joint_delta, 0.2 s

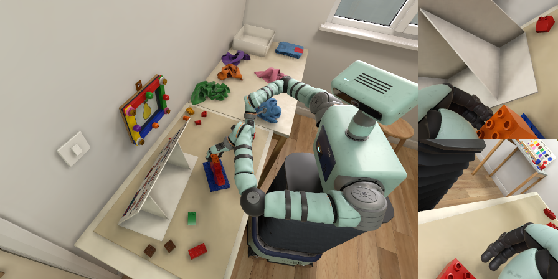R joints 35 71 -28 125 120 -79 -22, 379 -200 60, 0 0 -100, -5 100 0, 41, tips 12 12 104, 18 66 105, 3 67 105. L joints 85 20 -65 92 84 -132 150, 542 -30 85, 3 -2 -100, -92 -39 -2, 25, tips 13 -21 104, 19 -58 105, 4 -59 104. Torso joints 165. Base. Camera 539 528 868, 4 -65 -76, -99 -14 6

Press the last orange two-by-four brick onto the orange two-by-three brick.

R500497499496499500497499t500500500i500500500m500500500 L495497497494492509492486t502474491i498517495m500509498
